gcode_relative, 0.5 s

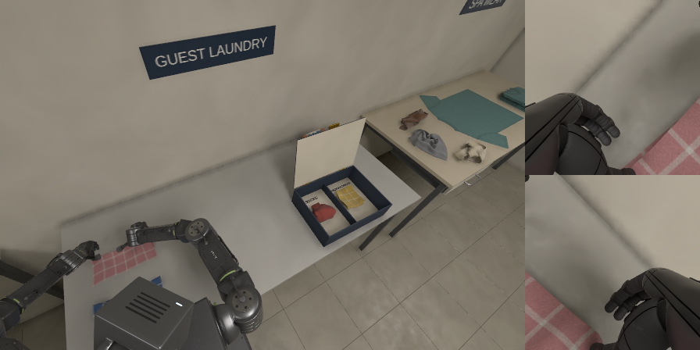R 633 71 42, 4 0 -100, 100 9 4, 34, tips 13 16 104, 18 63 105, 3 63 105, -11 64 102, -23 65 92. L 634 259 42, 3 -1 -100, -99 9 -4, 35, tips 13 -16 105, 17 -63 105, 3 -63 105, -10 -63 102, -23 -65 92. Base. Camera -49 -157 1116, 54 -33 -77, -47 -88 5

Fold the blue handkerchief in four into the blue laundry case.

T1 G91 G1 X-37.9 Y-16.5 Z42.3 A-0.1 B0.1 C13.3 S58.2
T1 M100 (thumb) 0.0 -9.3 0.0
T1 M100 (index) 0.0 9.3 0.0
T1 M100 (middle) 0.0 9.4 0.0
T1 M100 (ring) 0.0 9.4 0.0
T1 M100 (little) -0.3 9.3 -1.3
T2 G91 G1 X-7.4 Y14.0 Z40.7 A1.1 B-0.3 C-14.5 S58.3
T2 M100 (thumb) 0.0 9.3 0.0
T2 M100 (index) 0.0 -9.5 0.0
T2 M100 (middle) 0.0 -9.4 0.0
T2 M100 (ring) 0.0 -9.3 0.0
T2 M100 (little) 0.5 -9.2 -1.0
